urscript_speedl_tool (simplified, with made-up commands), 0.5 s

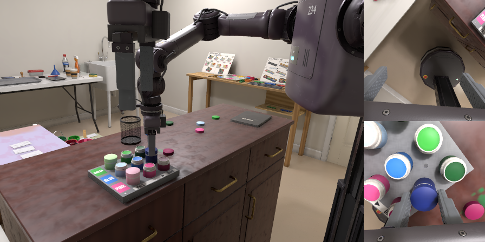R -87 362 780, 0 100 -1, -18 1 98, 39. L -63 87 393, 0 100 0, 8 0 100, 110. Base. Camera 429, 1 32 95, 100 -3 0

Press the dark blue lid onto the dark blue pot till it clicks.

right: speedl(in_tool([-0.001, -0.001, 0.015, 0.00, 0.00, 0.00]), a=5)
right: rq_move(134)
left: speedl(in_tool([0.000, 0.000, 0.000, 0.00, 0.00, 0.00]), a=5)
left: rq_move(0)
set_base([0.000, 0.000, 0.000])
